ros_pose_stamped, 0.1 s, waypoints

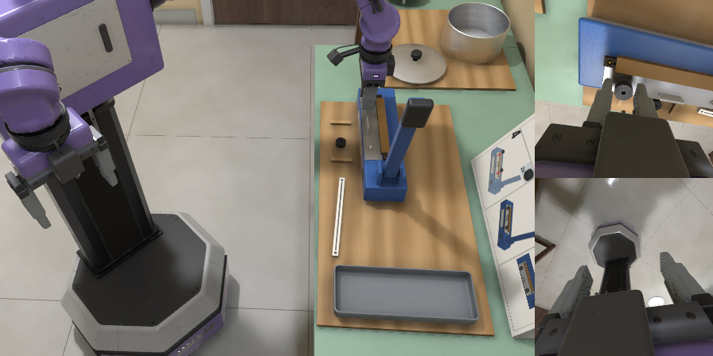R 396 -153 371, 0 0 -100, 0 -100 0, 94. L 366 535 88, 0 0 -100, 72 -70 0, 31. Base. Camera 916 -250 957, -48 41 -78, 67 74 -3
right_pose: {position: {x: 0.3955, y: -0.1533, z: 0.3713}, orientation: {x: -1.000, y: 0.000, z: 0.000, w: 0.000}}
right_gripper: {position: 0.0940}
left_pose: {position: {x: 0.3661, y: 0.5354, z: 0.0881}, orientation: {x: 0.922, y: 0.388, z: 0.000, w: 0.001}}
left_gripper: {position: 0.0308}
base: {forward: 0.0000, left: 0.0000, turn_left: 0.000}

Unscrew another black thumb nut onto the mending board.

right_pose: {position: {x: 0.3954, y: -0.1533, z: 0.3714}, orientation: {x: -1.000, y: 0.000, z: 0.000, w: 0.000}}
left_pose: {position: {x: 0.3664, y: 0.5348, z: 0.0879}, orientation: {x: 0.986, y: -0.169, z: -0.001, w: 0.002}}
base: {forward: -0.0003, left: 0.0000, turn_left: 0.000}
